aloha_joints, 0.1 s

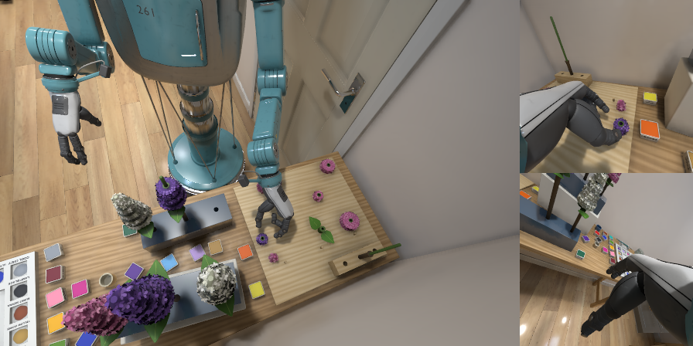R joints 13 3 -16 131 -5 -104 15, 416 -162 172, 0 0 -100, 100 0 0, 96, tips 15 -12 123, 21 106 124, 4 106 125. L joints 17 12 -5 88 -14 -60 86, 574 329 61, 52 -25 -82, -43 -90 0, 25, tips 15 -19 124, 15 -74 125, 6 -43 74. Torso joints 407. Base. Camera 751 249 761, -45 6 -89, -7 99 10
[0.297, 0.215, -0.082, 1.544, -0.243, -1.039, 1.500, 0.26, 0.015, -0.019, 0.124, 0.015, -0.074, 0.125, 0.006, -0.043, 0.074, 0.235, 0.055, -0.279, 2.281, -0.080, -1.811, 0.254, 1.00, 0.015, -0.012, 0.123, 0.021, 0.106, 0.124, 0.004, 0.106, 0.125, 0.407, 0.000, 0.000, 0.000]

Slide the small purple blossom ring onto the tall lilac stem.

[0.345, 0.224, -0.147, 1.408, -0.272, -0.966, 1.589, 0.26, 0.015, -0.019, 0.124, 0.015, -0.074, 0.125, 0.006, -0.043, 0.074, 0.233, 0.055, -0.279, 2.280, -0.080, -1.809, 0.255, 1.00, 0.015, -0.012, 0.123, 0.021, 0.106, 0.124, 0.004, 0.106, 0.125, 0.407, 0.000, 0.000, 0.000]
